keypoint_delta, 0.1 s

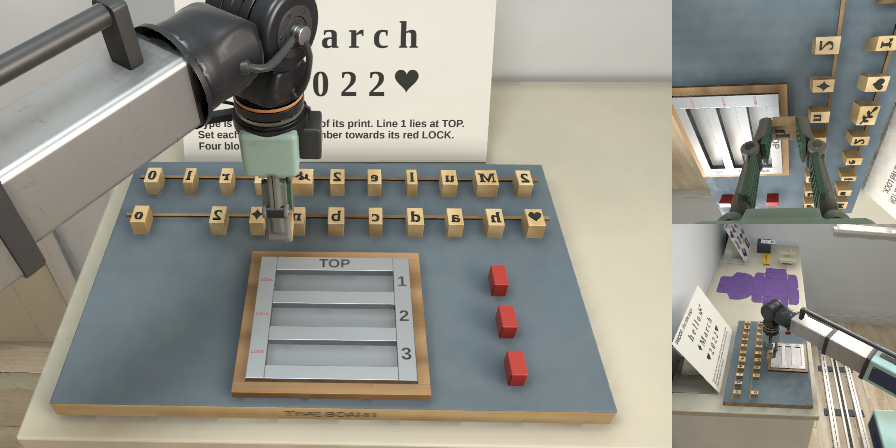R -65 486 486, -1 100 0, 2 0 100, 27. Camera 584, -1 72 70, 100 1 0

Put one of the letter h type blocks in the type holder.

R570501470501500508500500491
